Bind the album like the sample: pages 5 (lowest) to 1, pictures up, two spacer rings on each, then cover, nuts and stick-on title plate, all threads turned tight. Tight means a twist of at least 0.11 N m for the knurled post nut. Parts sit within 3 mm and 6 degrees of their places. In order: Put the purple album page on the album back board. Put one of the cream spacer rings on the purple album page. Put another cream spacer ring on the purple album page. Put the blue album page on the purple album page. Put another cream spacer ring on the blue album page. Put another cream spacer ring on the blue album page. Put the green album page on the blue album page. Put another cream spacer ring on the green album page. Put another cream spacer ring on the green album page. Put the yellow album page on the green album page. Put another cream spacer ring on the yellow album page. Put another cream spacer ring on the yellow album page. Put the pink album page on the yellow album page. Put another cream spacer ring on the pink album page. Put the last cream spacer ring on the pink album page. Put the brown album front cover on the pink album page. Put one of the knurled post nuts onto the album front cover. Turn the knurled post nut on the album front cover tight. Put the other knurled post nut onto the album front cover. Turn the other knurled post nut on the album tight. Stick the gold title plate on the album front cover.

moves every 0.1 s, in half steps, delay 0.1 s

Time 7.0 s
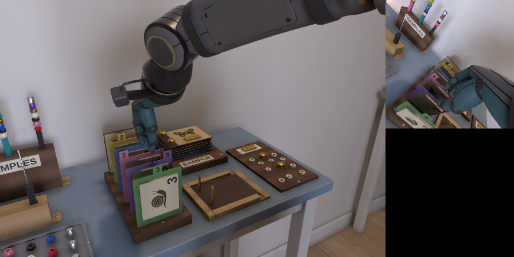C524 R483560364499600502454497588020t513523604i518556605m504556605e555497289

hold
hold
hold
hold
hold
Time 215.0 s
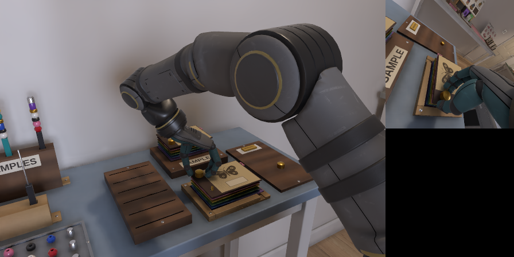C524 R506586384500600500599500516025t513521605i520558605m506558605e530513318

R500498500500368500500
R500498500500368500500
R503500499500366500500
R503500499500366500500
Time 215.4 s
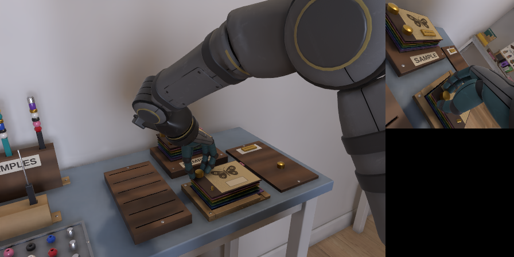C524 R506586384500600500553500585025t513521605i520558605m506558605e541504307

R501500498499368502500
R498500499499382502500
R499500502499400502500
R501498503502418501500
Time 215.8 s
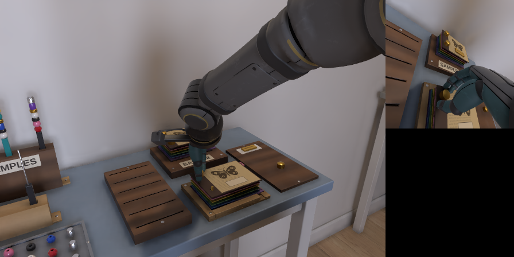C524 R506586383500600499492501600025t513521605i520558605m506558605e549500300

R501498503502426501500
R501498503502428501500
R501500503500428500500
R499500504500426500500
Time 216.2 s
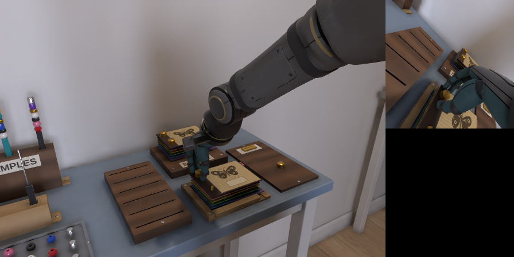C524 R506586383500600500452501588025t513521605i520558605m506558605e553500302

R499500502500418500500e531510543
R499498502501400503500
R499498502501384503500
R501496503501372503500
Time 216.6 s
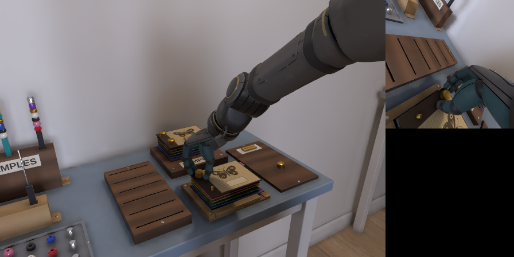C524 R506586383501600500416501555025t513521605i520558605m506558605e558503310

R499498502501366503500
R502500501500366500500
R502502501500366500500
R502502501500368500500
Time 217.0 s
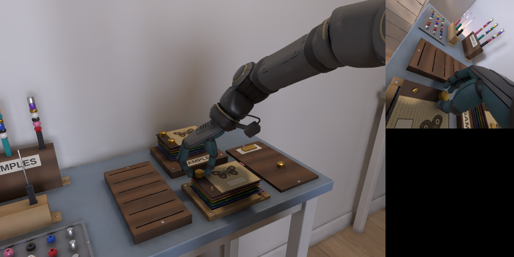C524 R506585383500600500402500482025t513521605i520558605m506558605e562512327

R502502501498368499500t500505500i500496500m500496500
R502500501498368499500m500495500
R502500501499376497500t500505500i500496500m500495500
R500500500500394500500t500505500i500496500m500495500
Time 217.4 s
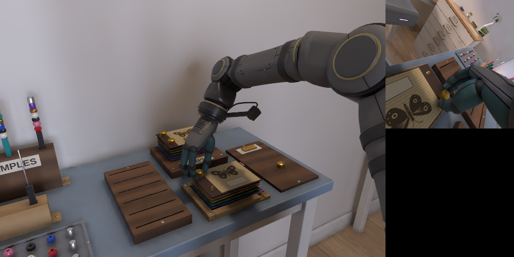C524 R506586384500600500441500419018t513525605i520555605m506554605e555527341

R501498498500422500500t500505500i500496500m500495500
R501498498498456499500t500505500i500496500m499500500
Rt500502499i499500500m500499499
Rt500506498i499499500m500497499
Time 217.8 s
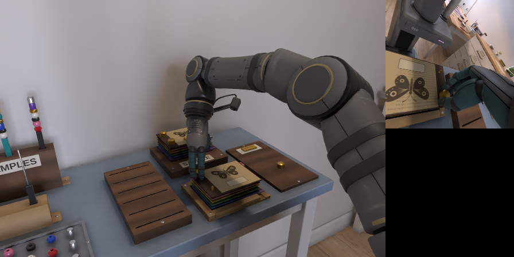C524 R506586384500600500480500402012t513527605i521552605m505552606e548533344

Rt500509497i499497499m500495498
hold
Rm500495498
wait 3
R499498497
hold
hold
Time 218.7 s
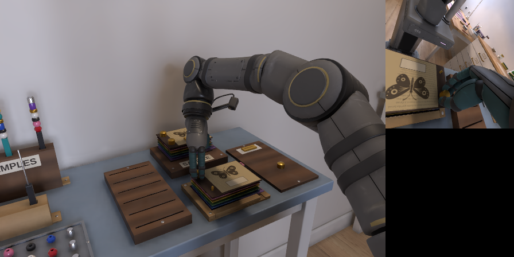C524 R506586383500600500481500402011t513527605i520551605m506551605e548532344

Rt500510497
Rt500512496i500497499m499495498
Rt500513496i499496499
R500498500502512501500
R500498500502528501500t500512496
R500498500500562500500
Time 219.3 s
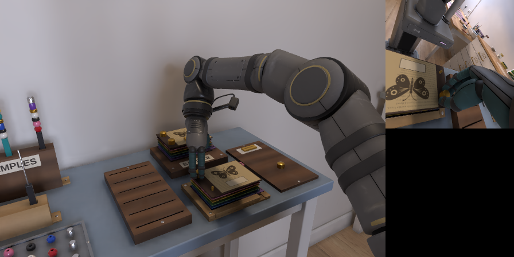C524 R506586384500600500475500403011t513528605i520551605m505551605e550531343

R500498500500594500500t499508498i500498499m500496499
R501498498500620500500t500508498
R501498498500630500500
R501498498500634500500
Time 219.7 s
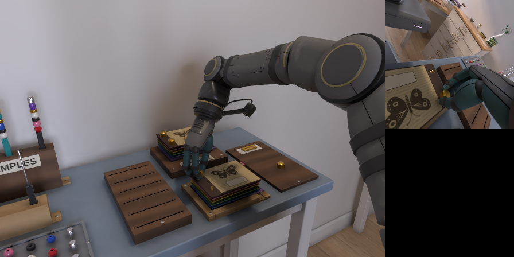C524 R506586383500600500425501433011t511528605i520551605m505551605e559521336

R500498500500634500500
R500498500502634501500t502510497i499498499
R500498500502632501500t503511497i499497499m500495498
R500500500502632501500t503512496
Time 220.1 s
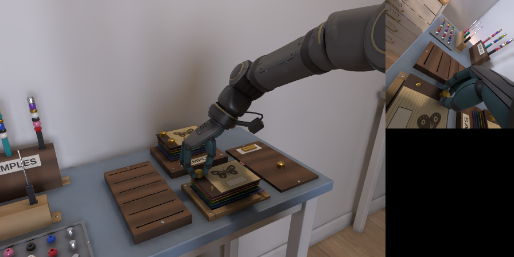C524 R506585383500600500400500504010t511528605i520551605m505551606e562507320

R500500500500630500500i499496499
R500500500500620500500
R500498500500602500500
R500498500500588500500
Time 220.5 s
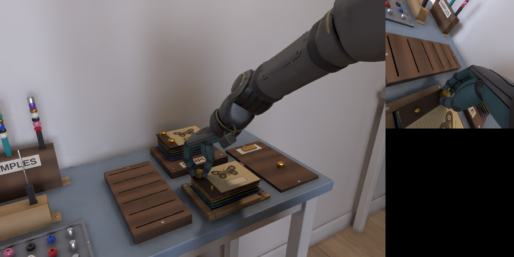C524 R506586383500600499426501568010t512529604i520551605m505551606e556501305

R499498502500580500500
R497498501502578501500e467496470
R497498501502576501500
R497498501502578501500
